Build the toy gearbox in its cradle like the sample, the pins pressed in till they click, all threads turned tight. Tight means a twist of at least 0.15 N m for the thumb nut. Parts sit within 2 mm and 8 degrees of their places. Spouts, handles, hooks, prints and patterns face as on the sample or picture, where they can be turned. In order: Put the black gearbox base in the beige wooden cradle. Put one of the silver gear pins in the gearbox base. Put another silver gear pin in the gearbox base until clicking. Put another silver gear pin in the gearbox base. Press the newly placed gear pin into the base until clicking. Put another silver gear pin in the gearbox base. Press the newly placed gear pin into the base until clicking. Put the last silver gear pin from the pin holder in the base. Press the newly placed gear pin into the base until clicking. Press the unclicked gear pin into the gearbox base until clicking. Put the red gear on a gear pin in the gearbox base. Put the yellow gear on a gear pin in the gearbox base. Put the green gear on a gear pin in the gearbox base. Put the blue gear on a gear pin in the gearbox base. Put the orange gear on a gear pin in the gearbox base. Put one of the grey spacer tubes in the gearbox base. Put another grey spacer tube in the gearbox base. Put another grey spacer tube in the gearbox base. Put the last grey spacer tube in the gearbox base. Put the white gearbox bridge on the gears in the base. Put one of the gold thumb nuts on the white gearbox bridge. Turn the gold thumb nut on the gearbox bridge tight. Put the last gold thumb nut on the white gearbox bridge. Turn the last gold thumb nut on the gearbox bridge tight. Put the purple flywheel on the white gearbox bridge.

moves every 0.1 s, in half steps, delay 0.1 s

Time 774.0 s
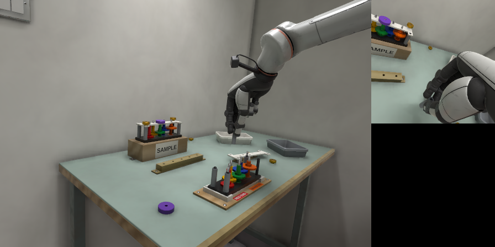C509 R546530426497600507480493598003t521554677i533578678m509578678r486558586l470557578e621455308

R544480415497526496500
R538484427497522496500
R530500443495518497500
R521520461495512497500
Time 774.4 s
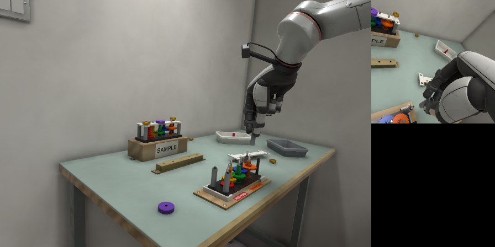C509 R556526408499600508499492600003t521554677i534578678m509578678r486558586l470557578e632455294

R513532478496506498500
R507532490
R502522496
R500510500
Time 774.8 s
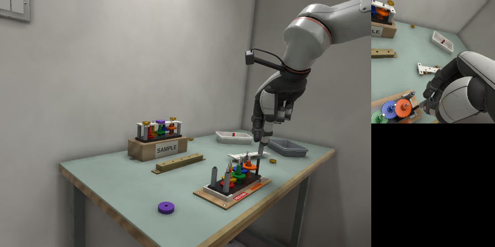C509 R559531403500600506505494600003t521554676i534578678m509578678r486558586l470557578e635456292

hold
hold
R503498499500502500500
hold
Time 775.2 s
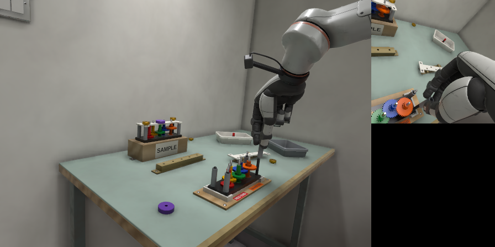C509 R559533403500600505505495600003t521554676i534578678m509578678r486558586l470557578e635456292

hold
R500500500
R498504504
R497506505
